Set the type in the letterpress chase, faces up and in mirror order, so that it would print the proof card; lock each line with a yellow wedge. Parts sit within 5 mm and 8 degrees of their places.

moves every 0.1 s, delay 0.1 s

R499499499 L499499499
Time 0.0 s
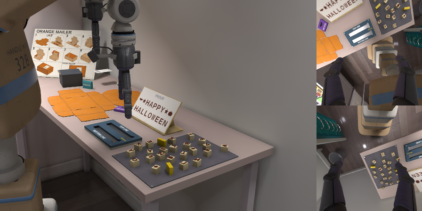C518 R477568469500600500479500598126t500426646i500574647e471481417 L449546533500600500521500402126t500575646i500426647e413464576

B500500503
B500502510
B501504521
B502505532
B502506543
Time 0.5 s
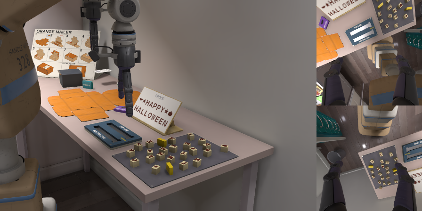C518 R477568473500600500475500597126t500426646i500574647e473481420 L446546536500600500525500403126t500575646i500426647e410464577

B502508552
B502510560
B502511568
B502512575
B503513580
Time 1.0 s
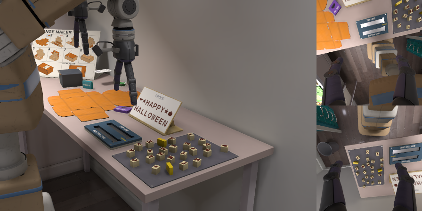C518 R474568496500600500456500590126t500426646i500574647e480481441 L431546551500600500544500410126t500575646i500426647e390464583

B503513581
B503514586
B503514587
B503514583
B503513582
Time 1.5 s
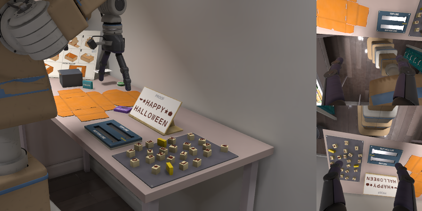C518 R460568529500600500429500571126t500426646i500574647e483481483 L402546568500600500571500429126t500575646i500426647e349464584

B502512576
B502512573
B502511566
B502509558
B502508549
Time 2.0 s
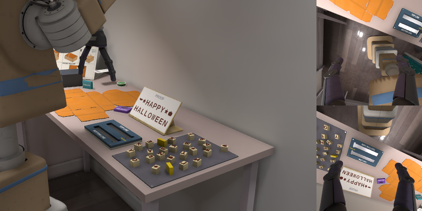C518 R442568550500600500414500551126t500426646i500574647e477481511 L377546573500600500586500449126t500575646i500426647e322464576

B502506539
B501505530
B501503518
hold
hold
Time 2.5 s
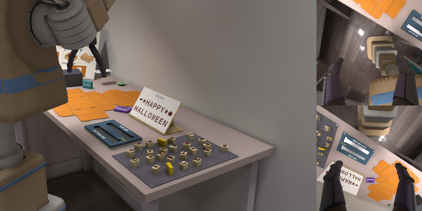C518 R435568557500600500410500543126t500426646i500574647e473481521 L367546574500600500590500457126t500575646i500426647e312464572

hold
hold
hold
hold
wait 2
R500496498e503504503 L500496498e502504507
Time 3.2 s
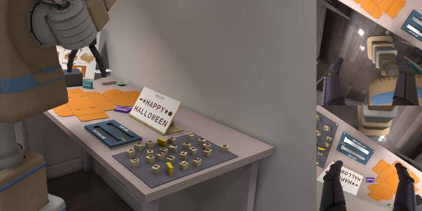C518 R435568557500600500410500543126t500426646i500574647e473481521 L368546574500600500590500457126t500575646i500426647e312464572

R500489498e506507507 L500489498e504506517
R501480499e508506510 L501480498e506505523
R501475499e506502509 L501475499e508501522
R500476498e502494506 L500476499e507496516
R500481498e500487503 L500480498e505490509
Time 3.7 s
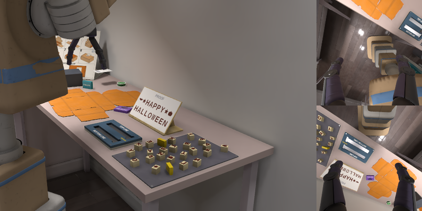C518 R435560557500600500410500543126t500426646i500574647e475482523 L368538574500600500590500457126t500575646i500426647e314465579

R500489498e499489502 L500488497e503490504
L500495498
hold
hold
hold
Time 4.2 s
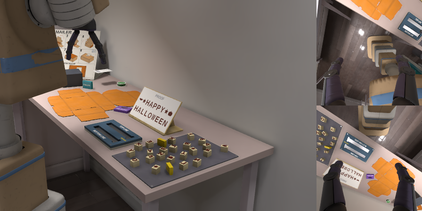C518 R435557557500600500410500543126t500426646i500574647e476479524 L368534574500600500590500457126t500575646i500426647e315462581

R503499496500498500500t500502500i500498500
R507502492500496500500t500512500i500488500e507497495
R518509484500490500500e517491487
R529515476500484500500t500510500i500489500e526487479
R539521468500479500500t500507499i500490499e535493475
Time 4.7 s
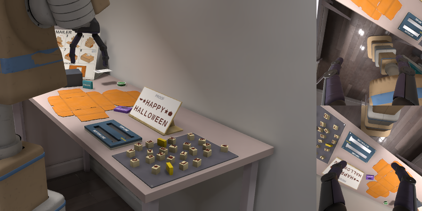C518 R440560553500600500406500534110t500437646i500563647e479477522 L367534574500600500590500456126t500575646i500426647e315462581

R544525463500476500500t500506500i500489500e541504473
R546528462500474501500t500506500i500489500e543513471
R546529462500474500500t500506500i500488500
R546531461500474500500t500507500i500489500
R546533461500473499500t500507500i500489500
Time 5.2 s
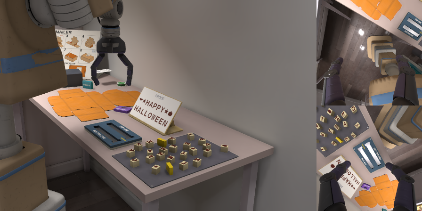C518 R463574535500600500400500492084t500446646i500547647e499479507 L368534574500600500590500457126t500575646i500426647e314462581

R546534461500473499500t500508500i500488500
R547535461500473499500t500508500i500488500
R546536462500474499500t500508500i500488500
R546538462500474499500t500508500i500495500e521536448
R545539462500473499500t500511500i500495500e516535445
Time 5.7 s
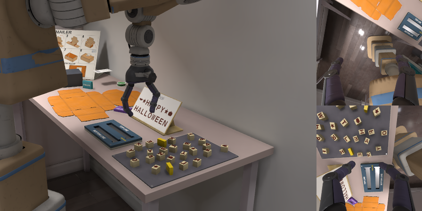C518 R486592516499600500415500448056t500458646i500530647e517494484 L368534574500600500590500457126t500575646i500426647e314462581

R545540462500473499500t500512500i500496500e510535444 Le502500500
R541538465500476499500t500508500i500499500e503529452
R535534470500479499500t500506498i500488497
R524523481500485499500t500504500i500498500
R511512491501492499500t500507499i500491498
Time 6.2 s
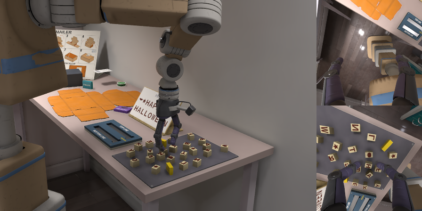C518 R507612499499600500442499418035t500472645i500523646e521509459 L368534574500600500590500456126t500575646i500426647e314462581

R503504497t500502501i500504501
hold
hold
Rt500499500
hold
hold
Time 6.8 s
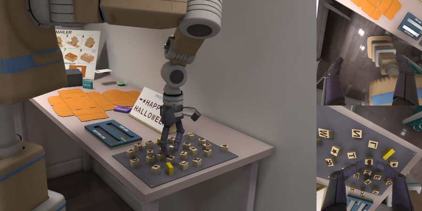C518 R509614498500600501446500416035t500474646i500525646e521511456 L368534574500600500590500456126t500575646i500426647e315462581

R498497500
R497496500
hold
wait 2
R498512500499499500500t500505500i500495500
R498523500e500513512
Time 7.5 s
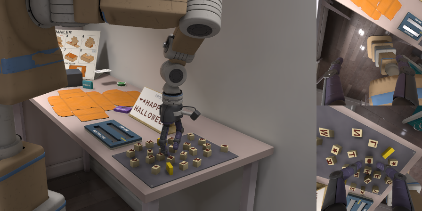C518 R509614498500600501446501416035t500474646i500525646e521511457 L368534574500600500590500457126t500575646i500426647e315462581

R498520500t500505500e500512508
Rt500505500i500495500e499508503
Rt500505500i500495500
R499496499t500505500i500495500
R499489499t500501500i500499500
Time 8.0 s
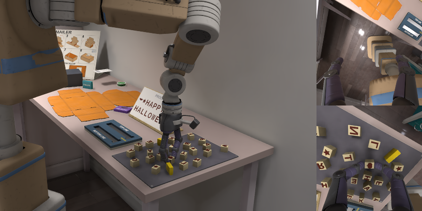C518 R508621498500600500447499415021t500481646i500519647e521515459 L368534574500600500590500457126t500575646i500426647e315462581

R499481500t500509496i500485494
R497476503t500518491i500472486
R493476508500501500500t500525487i500464479
R483482519500504500500i500465481
R474489531500505500500i500465481
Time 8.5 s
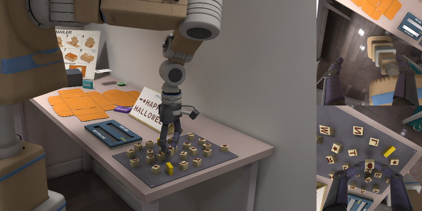C518 R508613499500600500446500416017t500484645i500517646e521512457 L368534574500600500590500457126t500575646i500426647e315462581

R466493542500506500500
R461494549500508500500e491501565
R459495550500508500500e485500567
R458496550500508500500e479500565
R458497550500508500500e474500561
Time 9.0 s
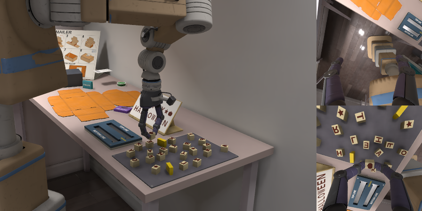C518 R491609521500600500437500423016t500484645i500517646e518512484 L368534574500600500590500457126t500575646i500426647e315462581

R459498550500508500500e469501557
R460499550500508500500e463504554
R459501550501508500500e459506550
R459502549501508500500
R460503548501508500500
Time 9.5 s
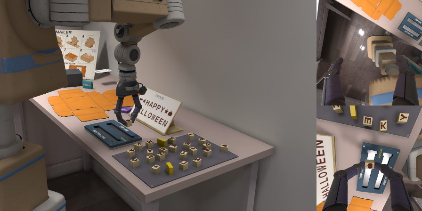C518 R470609547500600499426499433016t500484645i500517646e501513513 L368534574500600500590500457126t500575646i500426647e315462581

R463505545501508500500
R468508538501506500500
R480508525501504500500
R490506512
R497503504
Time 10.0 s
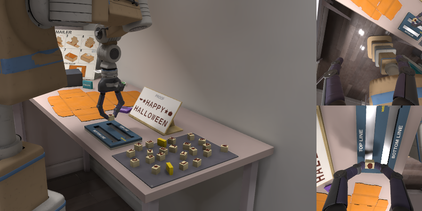C518 R453613568500600499419499442016t500484645i500517646e479518528 L367534574500600500590500456126t500575646i500426647e315462581

hold
hold
hold
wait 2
R502499497
hold
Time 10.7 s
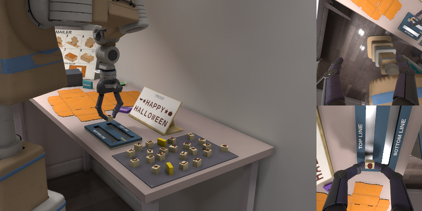C518 R452614569500600500419500442016t500484645i500517646e477518529 L368534574500600500590500457126t500575646i500426647e314462581

R502499497
hold
hold
R500500499
R499504502500501500500
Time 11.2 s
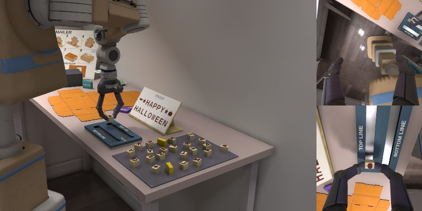C518 R453614568500600500419500442016t500484645i500517646e478519528 L368534574500600500590500457126t500575646i500426647e314462581

R497509504500502500500
R497510503
R498508502
R499505501
R499503499
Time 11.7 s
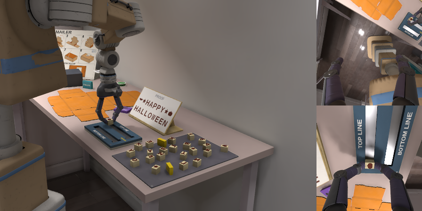C518 R452619571500600500418500443016t500484645i500517646e474521529 L368534574500600500590500457126t500575646i500426647e314462581

R500501498
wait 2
R500499499t500518492i500472487
Rt500506498i500490497
R499499499t500499500i500501500
R499498499t500497500i500503500
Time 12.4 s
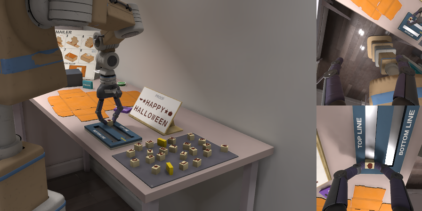C518 R452619571500600500418500443019t500483645i500518646e473522530 L368534574500600500590500457126t500575646i500426647e314462581

R500493499t500496500i500505500
R501487498t500492500i500507500
R502483495
R505483489500499500500
R513486475500496500500
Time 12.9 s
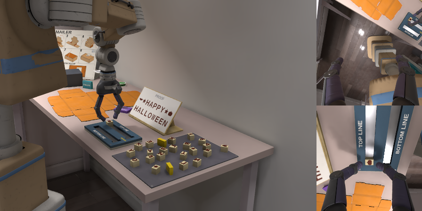C518 R452615570500600500418500443034t500475645i500525646e475520529 L368534574500600500590500457126t500575646i500426647e314462581

R521491460500494500500
R528493446500493500500t500500501e549491470
R532493438500492500500
R533495434499491501500
R532496434499491501500
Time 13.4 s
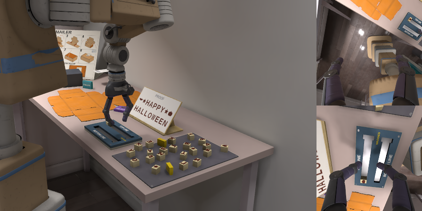C518 R465610547500600501425501434036t500474646i500526646e496515517 L368534574500600500590500457126t500575646i500426647e314462581

R532498434499491500500
R532499435499491500500
R532500436499491500500
R532501435499491500500
R532502434499491500500
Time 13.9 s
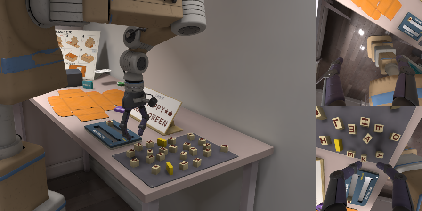C518 R481610514500600501436500423035t500474646i500526646e516514488 L368534574500600500590500457126t500575646i500426647e314462581

R531504436499491500500
R528507442499492500500
R524509452500493499500
R516509468500496499500
R508507482
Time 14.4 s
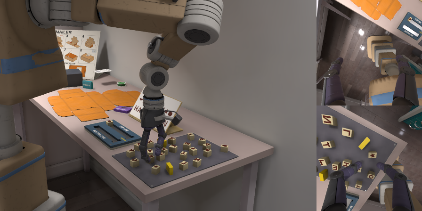C518 R497615484500600500447500415035t500474646i500526646e519513446 L368534573500600500590500456126t500575646i500426647e314462581

R502503493500499500500
hold
hold
hold
hold
hold
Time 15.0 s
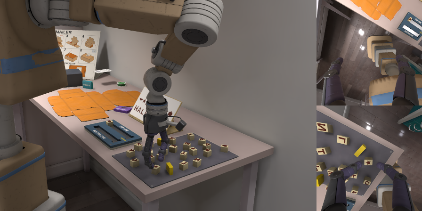C518 R497616483500600500448500414035t500474646i500526646e519513444 L368534574500600500590500457126t500575646i500426647e315462581

R498498501
hold
hold
hold
R499509500t500506500i500496501
R499517501
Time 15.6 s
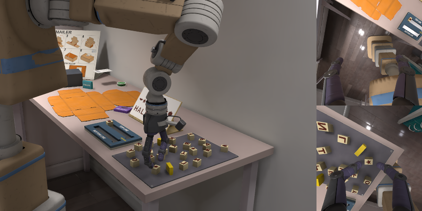C518 R497616483500600500448500414035t500474646i500526646e519513444 L368534574500600500590500457126t500575646i500426647e315462581

R498514500t500506499i500496500
R499504500t500506500i500494500
R499499499500500499500t500505500i500494500
R499497499t500505500
R498490500t500504498i500493498
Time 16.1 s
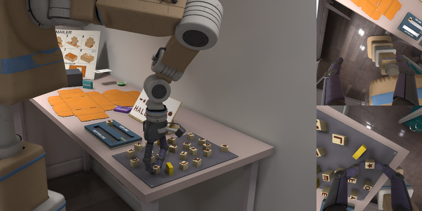C518 R497621483500600500448500414021t500483646i500520647e519515447 L368534574500600500590500457126t500575646i500426647e315462581

R499481501t500514494i500479491
R497476503t500522489i500467482
R494476508500501500500t500525487i500464479
R487482522500503500500i500464480
R481490536500505500500
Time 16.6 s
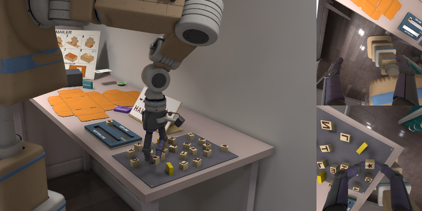C518 R496613485500600500448500415017t500485645i500518646e519513446 L368534574500600500590500457126t500575646i500426647e315462581

R474494550499507500500
R470494557499509500500e498501581
R468495559500509500500e489498580
R469496558501509500500e482496572
R468497559501509500500e476500566
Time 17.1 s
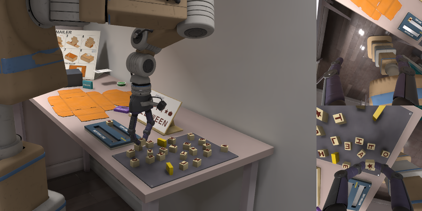C518 R484609509500600499438500422016t500485645i500518646e519514479 L368534574500600500590500457126t500575646i500426647e315462581

R468498559500509500500
R468499558500508500500
R468500559501508500500
R469502558501508500500
R470503556501508500500
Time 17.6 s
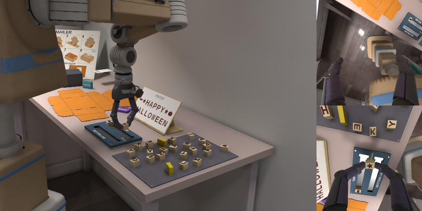C518 R468609540500600499427500432016t500485645i500518646e504515510 L368534574500600500590500457126t500575646i500426647e315462581

R472505552501508500500
R477508544501507500500
R485508529501505500500
R493506515
R498503505
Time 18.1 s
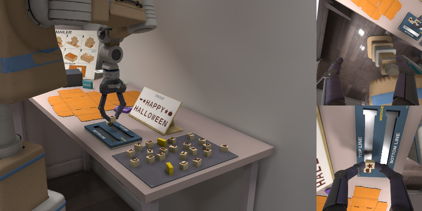C518 R456613564500600499419499442016t500485645i500518646e483519526 L367534574500600500590500456126t500575646i500426647e315462581

hold
hold
hold
hold
hold
R502499497
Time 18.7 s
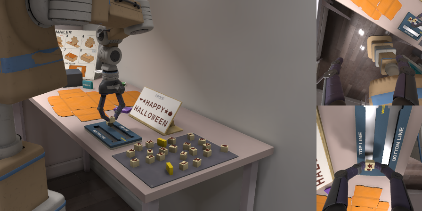C518 R455614565500600500418500442016t500485645i500518646e481519526 L368534574500600500590500457126t500575646i500426647e314462581

hold
hold
hold
R500504501
R499509504
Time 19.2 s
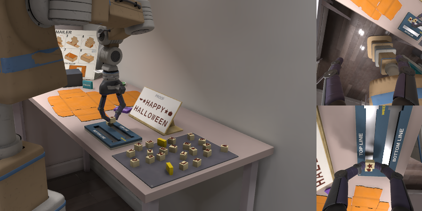C518 R455614565500600500418500442016t500485645i500518646e482519526 L368534574500600500590500457126t500575646i500426647e314462581

R498511504
R498508502
R499506500
R499503500
R500501499
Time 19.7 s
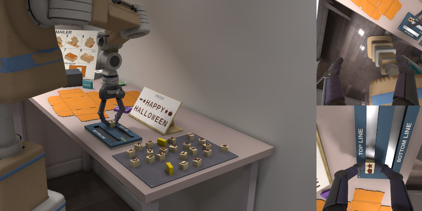C518 R455619567500600499418500442016t500485645i500518646e479522527 L368534574500600500590500457126t500575646i500426647e315462581

hold
R500499498500501500500
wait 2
R500500499t500519491i500472487
Rt500507498i500490497
Rt500499500i500501500
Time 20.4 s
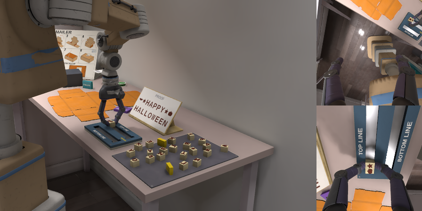C518 R455619567500600499418500443017t500485645i500518646e478523527 L368534574500600500590500457126t500575646i500426647e314462581

R499499499t500497500i500503500
R500494499t500495500i500504500
R500487498t500490500i500507500
R501482495
R503482490501499500500t500495500i500503500
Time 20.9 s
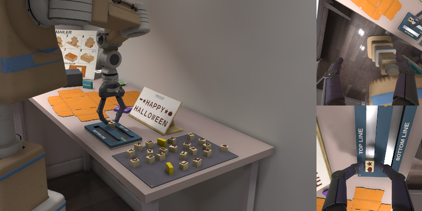C518 R455615567500600500418500443033t500475646i500525646e480520527 L368534574500600500590500457126t500575646i500426647e315462581

R509487476500498500500e523489490
R515491463500498500500
R520495449500497500500
R523495442500496500500
R523497438499496500500
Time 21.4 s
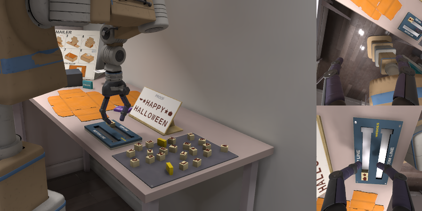C518 R462611548501600501421501439036t500474646i500526646e497517516 L368534574500600500590500456126t500575646i500426647e314462581

R522498438499496501500
R522501438499496501500
R522503440499496500500
R520506446499497500500
R516508454499497500500
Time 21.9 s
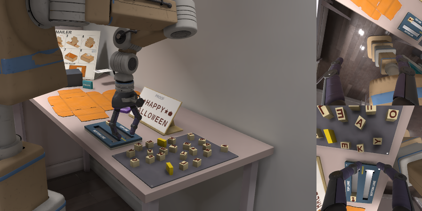C518 R473612520500600501425501434036t500474646i500526646e512518497 L368534574500600500590500457126t500575646i500426647e314462581

R511508469
R506507483
R502503493
hold
hold
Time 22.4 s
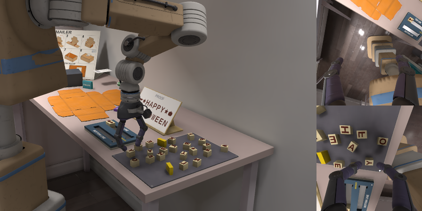C518 R477616509500600500426500433036t500474646i500526646e517520484 L368534574500600500590500457126t500575646i500426647e315462581

R499499500
R499501500t500504500i500496500
R499509500500499500500e498503504
R498516501t500504500i500496500
R499513501t500504500i500496500
R499504500t500504500i500496500
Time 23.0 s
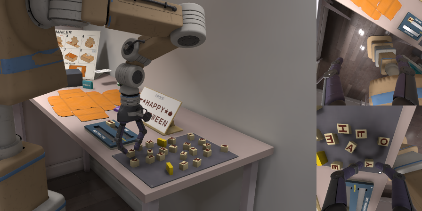C518 R477619509500600500426500432028t500478646i500522646e516521485 L368534574500600500590500456126t500575646i500426647e315462581

R499499499t500504500i500496500
R499497499t500504500i500496500
R499490499t500504500i500496500
R499481500t500508497i500488495
R498476504t500516493i500474488
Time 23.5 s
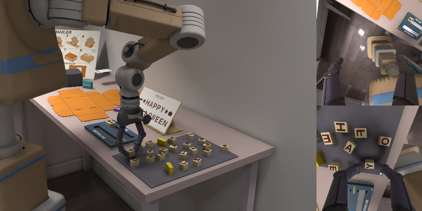C518 R477619509500600500426500432020t500482646i500519647e516520485 L368534574500600500590500456126t500575646i500426647e315462581

R495476510t500524488i500464480
R489482525500502500500t500523488i500466481
R484490541500503500500t500524488i500465481
R479494557500504500500
R475496565500505500500
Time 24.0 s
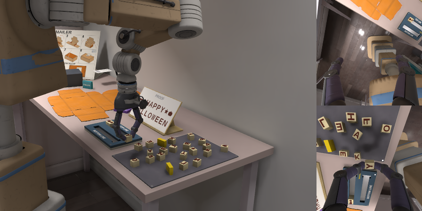C518 R474611519500600500425500434016t500484645i500517646e513517494 L368534574500600500590500457126t500575646i500426647e315462581

R473498568500505499500
R474500566501505499500e457500548
R477503559501504500500e459502538
R481506550501503500500e461505530
R488508532501502500500e472507519
